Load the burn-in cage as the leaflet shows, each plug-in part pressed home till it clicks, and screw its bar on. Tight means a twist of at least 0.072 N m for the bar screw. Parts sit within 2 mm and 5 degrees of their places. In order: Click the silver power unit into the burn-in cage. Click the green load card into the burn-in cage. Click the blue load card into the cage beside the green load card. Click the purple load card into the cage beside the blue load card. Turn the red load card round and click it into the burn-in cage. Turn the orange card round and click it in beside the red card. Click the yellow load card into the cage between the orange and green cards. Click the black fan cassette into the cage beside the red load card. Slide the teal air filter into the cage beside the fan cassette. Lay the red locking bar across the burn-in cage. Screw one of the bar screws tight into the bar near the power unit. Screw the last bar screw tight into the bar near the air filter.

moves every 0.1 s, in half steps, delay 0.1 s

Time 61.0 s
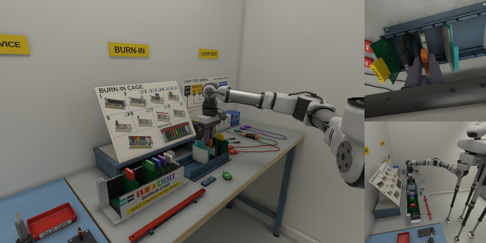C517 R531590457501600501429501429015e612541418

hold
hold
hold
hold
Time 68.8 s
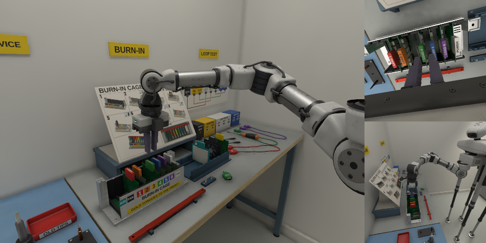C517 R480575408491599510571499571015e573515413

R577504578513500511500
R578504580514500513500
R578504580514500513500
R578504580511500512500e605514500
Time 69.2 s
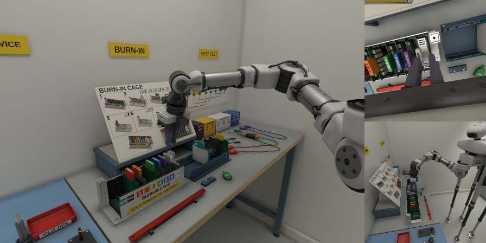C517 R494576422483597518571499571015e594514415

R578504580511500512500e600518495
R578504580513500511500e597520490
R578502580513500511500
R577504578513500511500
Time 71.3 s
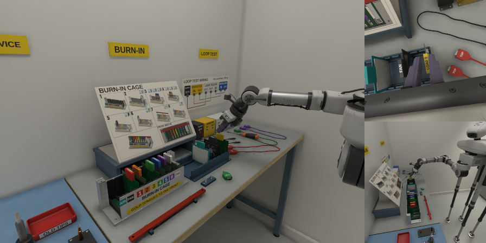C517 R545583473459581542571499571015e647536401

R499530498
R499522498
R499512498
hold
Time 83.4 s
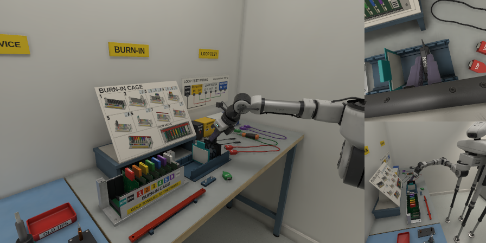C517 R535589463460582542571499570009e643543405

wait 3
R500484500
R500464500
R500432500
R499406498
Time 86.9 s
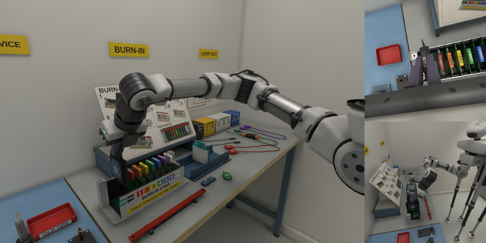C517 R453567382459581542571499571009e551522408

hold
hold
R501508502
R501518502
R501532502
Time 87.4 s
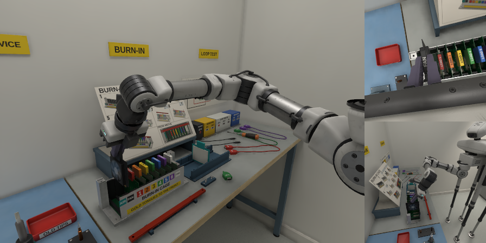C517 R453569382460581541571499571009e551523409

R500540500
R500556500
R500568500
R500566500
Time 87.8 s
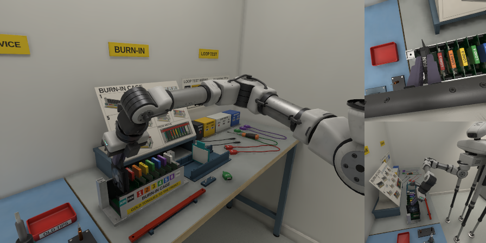C517 R453578382459581541571499571009e551528410

R500550500
R501538502
R500530500
R500528500
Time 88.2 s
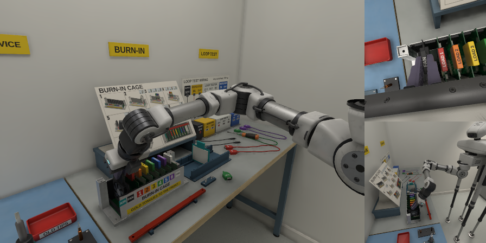C517 R453587382459581542571500571009e550532410

R501532502
R499534503
hold
hold
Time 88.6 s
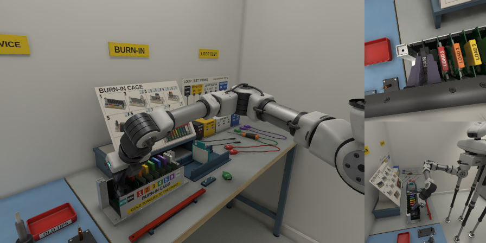C517 R453587382458580543571500571009e550532410

R499516503
R499500503
R499496503
hold
hold
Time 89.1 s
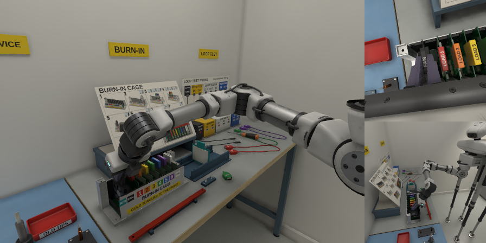C517 R453588382459581542571499571009e550532410

R499496503499500498510
R499496503499500498506
hold
hold
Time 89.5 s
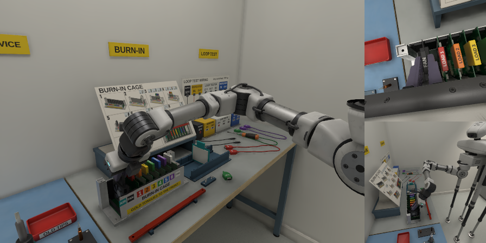C517 R453587382459581542571499571019e550532410

hold
hold
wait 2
R500486500
R500466500
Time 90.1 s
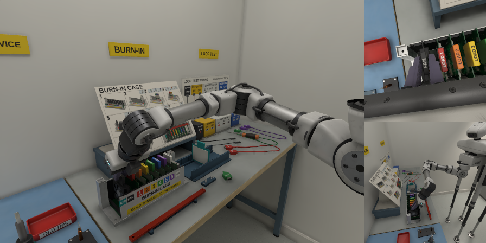C517 R453586382460582541571499571015e550531410

R504442503
R510430510
R535448535
R561474560
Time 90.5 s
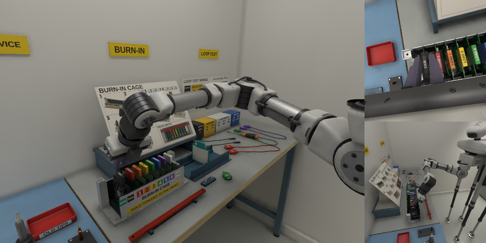C517 R457574387460581542571499571015e555525411

R577496578
R580504579
R580506579
R580506579
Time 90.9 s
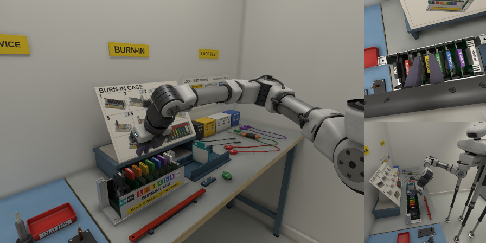C517 R472574401459582541571499571015e576526418

R581506581
R580506579
R580506579
R580506579
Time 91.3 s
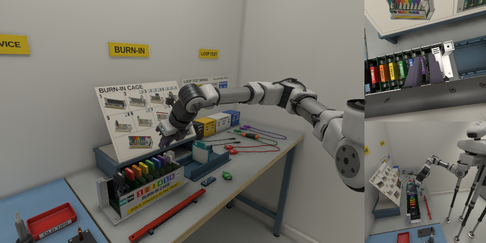C517 R488576417460582541571499571015e598529419

R581506581
R580508579499500498500
R580508579
R580506579
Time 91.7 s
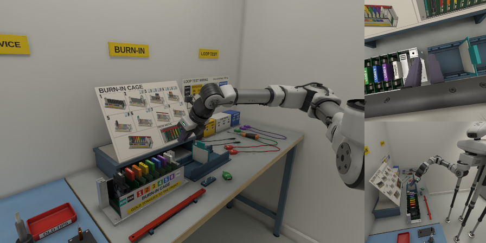C517 R504577433460582541571499571015e618533416

R579506577
R573510571
R551518552
R528522530
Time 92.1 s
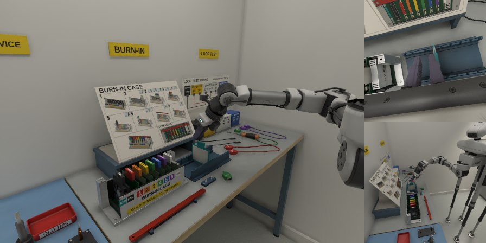C517 R519580448460582541571499571015e631537411

R510516510
R504506503
hold
hold
R500508500
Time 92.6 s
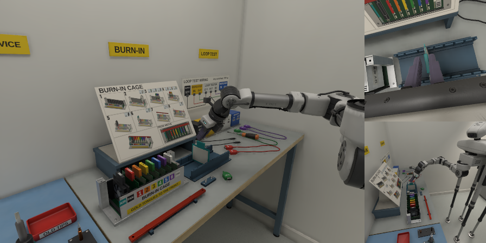C517 R520581448460582541571499571015e632538410

R502518499
R502528499
R500532500
R500530500
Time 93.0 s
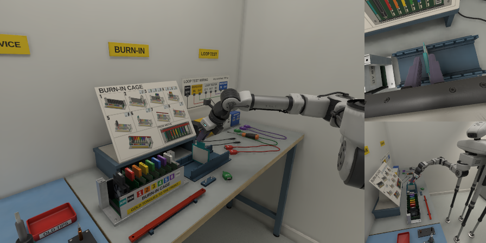C517 R520585448461582541571499571015e633541410

R500522500
R503512501
hold
R500500500
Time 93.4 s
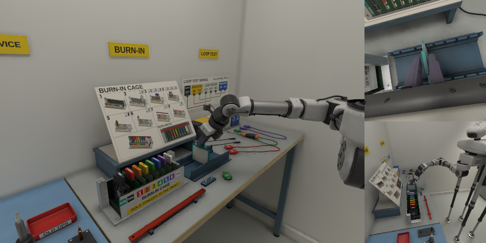C517 R520589448460582541571499571015e633542410

R500500500500500500485
hold
R500500500
hold
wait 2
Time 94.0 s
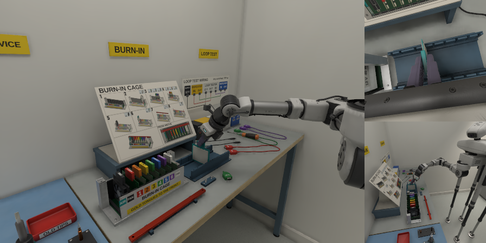C517 R520589448460582541571499571007e633542410

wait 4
R501500502
hold
hold
R501484502
R501464502
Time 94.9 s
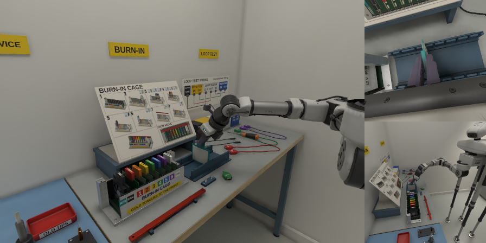C517 R520588448460582540571500571007e633542410

R501432502
R503408501
R502392499
R497390495
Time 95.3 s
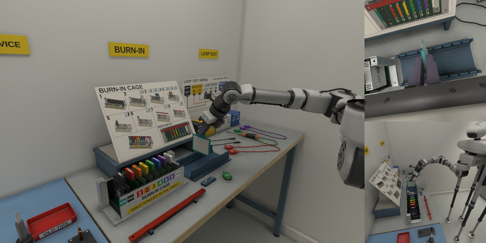C517 R521569448461582541571499571007e633533410

R487394489
R475408475
R451444452
R430480431
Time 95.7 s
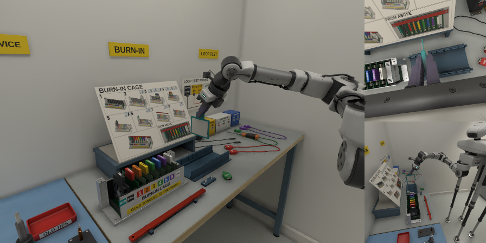C517 R516553443461582541571499570007e627523410

R418500422
R418504422
R419502419498500501500
R419502419
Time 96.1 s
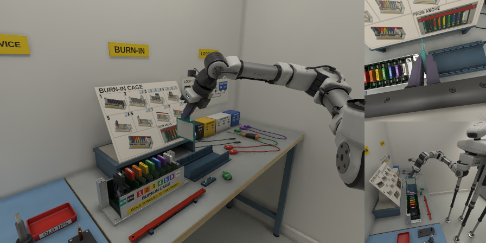C517 R497553425461582541571499570007e611517414

R420504421
R420504421e399504512
R419502419e394512510
R419504419
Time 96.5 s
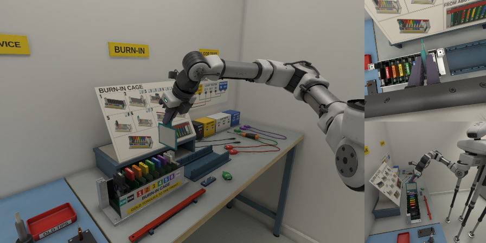C517 R481554409460582541571499570007e591516416

R420502421
R420502421
R420500421e390506478
R420504421e387524478
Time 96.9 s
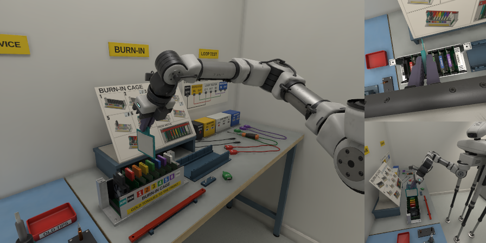C517 R466554395461582541571499570007e570514412

R419504419e391520468
R424508423
R439532440
R460558460
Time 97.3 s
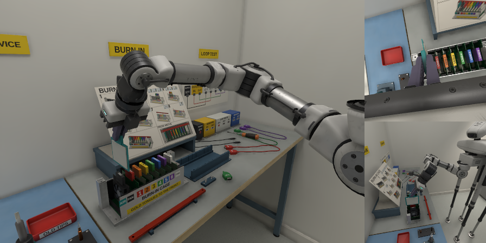C517 R451557380460582541571499570007e550517406

R480564481
R494548494
R500524500
hold
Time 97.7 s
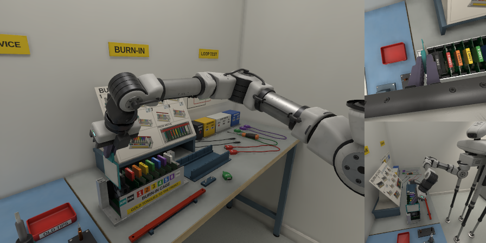C517 R449567378460582541571500570007e546521405

R500500500
hold
R500500500
R500508500
R498518501
R498530501
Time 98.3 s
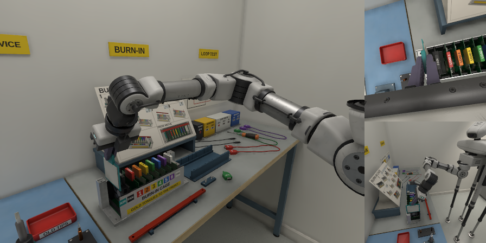C517 R448570378460582541571500570007e546522405

R500540500
R502558499
R500568500
R498566501
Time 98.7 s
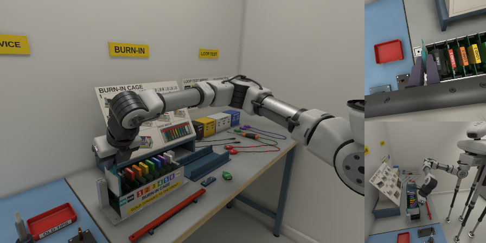C517 R449582378460582541571500571007e546527406

R500550500
R501534502
R501524502
R500512500
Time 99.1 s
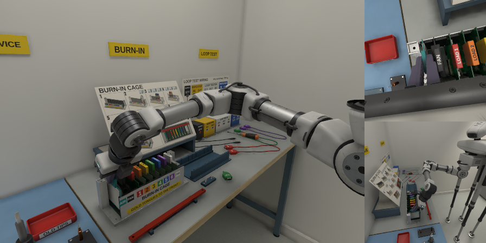C517 R449587378460582541571500571007e545531407

hold
hold
R498504501
R499502503499500498510
R499500503499500498507
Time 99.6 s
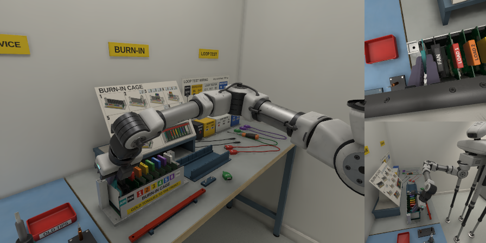C517 R449587378460582541571500571007e545531407

hold
hold
hold
hold
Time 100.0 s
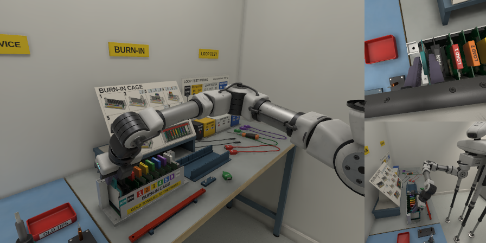C517 R449588378460582541571500571014e545531407

hold
hold
hold
R499500498
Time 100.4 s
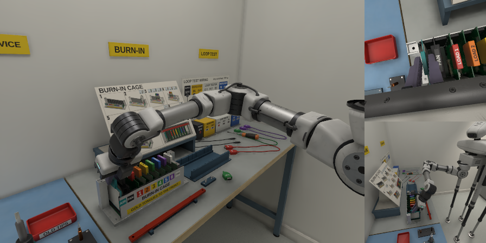C517 R449588378460582541571499571014e545531407

hold
R499500498
hold
hold
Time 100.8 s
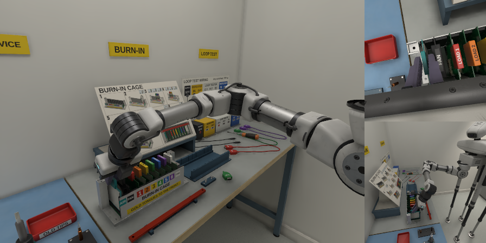C517 R448588378460582541571499571014e545531407

R500482500
R502464499
R507438501499498498500
R521430505500490496500
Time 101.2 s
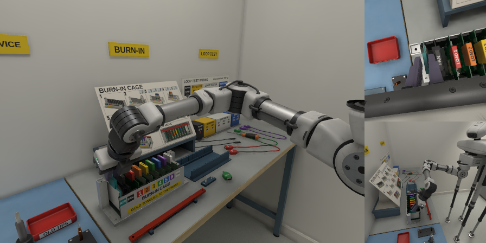C517 R449581377460582540570499571014e546528407

R553448514500464484500
R587482521501438472517
R608502527500424466500
R616508528500420466500
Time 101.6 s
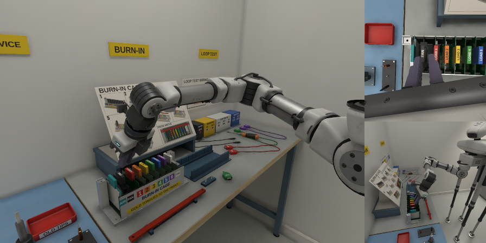C517 R464575381462589527540490591014e563524414

R620508528499420464500
R623510528499420464500
R623510528499420464500
R622510531499418464500e585524510
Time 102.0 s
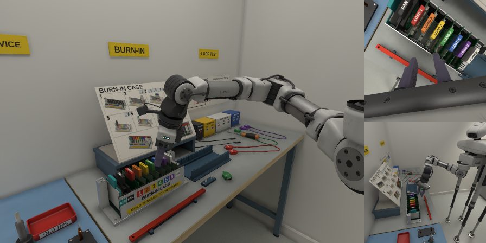C517 R488576387475597509484487598031e585527419

R622510531500418463500e574520505
R618518531500422463500e563518502
R593546524500440470500
R562580518498462480500
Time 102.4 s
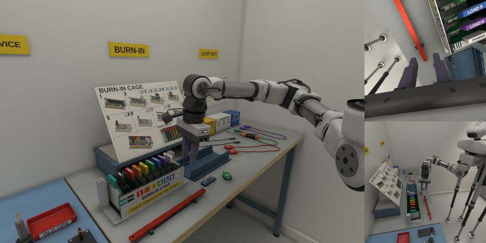C517 R512583393498600501433498574031e598531419

R531602510500482491500
R512606505
R502586499
R500558500
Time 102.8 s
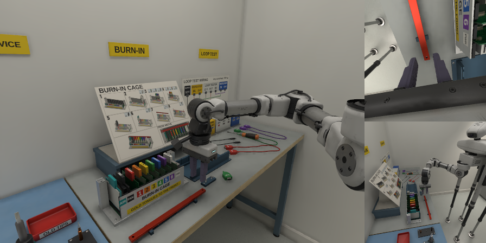C517 R515602394500600501429500571031e601541420

R500528500
R500508500500500500500
hold
R500500500
R500502500
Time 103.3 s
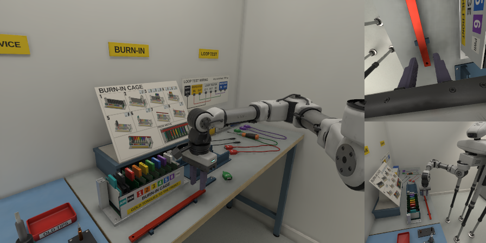C517 R515604394500600501429500571031e601542420

R499512498
R499522498
R501530497
R502532499
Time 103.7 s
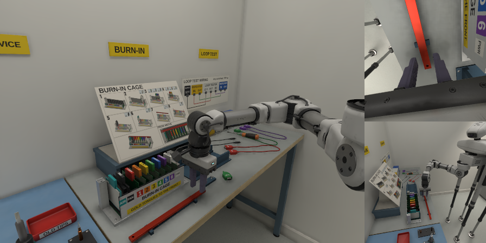C517 R515607394500600501429500571031e601544420

R502530499
R500524500
R500514500
hold
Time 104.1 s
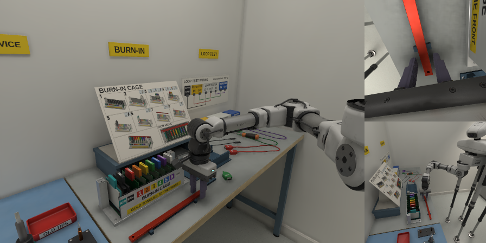C517 R515612394500600501429500571031e601546420

hold
R500500500500500500469
hold
hold
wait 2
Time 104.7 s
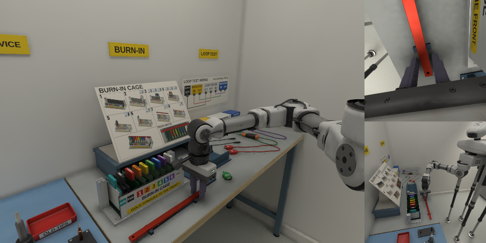C517 R515613394500600501429500571016e601546420

hold
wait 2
R500484500
R499462498
R499428498
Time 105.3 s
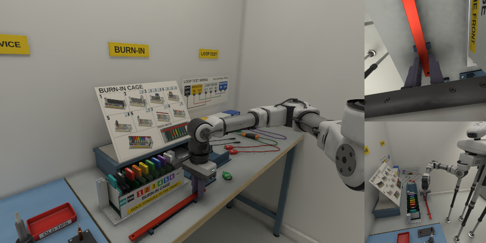C517 R515609394500600501429500571015e601545420

R499404498e504456498
R500388500e503450496
R496386505e495450496
R478398521
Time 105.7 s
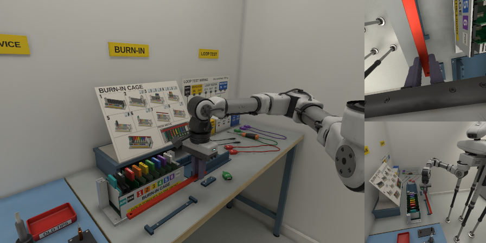C517 R514585394500600501429500571015e601535420

R457422542
R435458565
R424484578
R418500584
